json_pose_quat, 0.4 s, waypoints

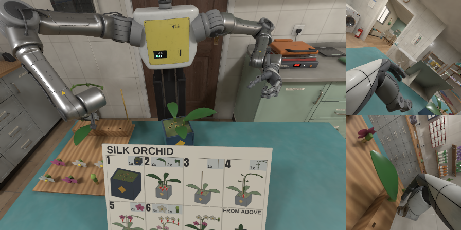R 388 -383 94, -56 9 -82, -16 -99 0, 10, tips 15 32 134, 17 70 135, 6 47 80, -11 44 71. L 423 352 200, 34 -90 -26, -93 -36 0, 61, tips 12 -12 134, 25 -90 135, 6 -89 135, -11 -44 71. Base. Camera 1025 -40 593, -78 4 -63, 8 100 -5
{"right": {"position": [0.388, -0.383, 0.094], "rotation": [0.025, -0.952, 0.077, 0.296], "gripper": 0.010, "thumb": [0.015, 0.032, 0.134], "index": [0.017, 0.070, 0.135], "middle": [0.006, 0.047, 0.080], "ring": [-0.011, 0.044, 0.071]}, "left": {"position": [0.423, 0.352, 0.200], "rotation": [0.345, 0.653, -0.451, 0.502], "gripper": 0.061, "thumb": [0.012, -0.012, 0.134], "index": [0.025, -0.090, 0.135], "middle": [0.006, -0.089, 0.135], "ring": [-0.011, -0.044, 0.071]}, "base": [0.000, 0.000, 0.000]}

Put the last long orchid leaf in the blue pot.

{"right": {"position": [0.402, -0.387, 0.066], "rotation": [0.027, -0.953, 0.076, 0.293], "index": [0.017, 0.069, 0.135]}, "left": {"thumb": [0.013, -0.012, 0.134]}}
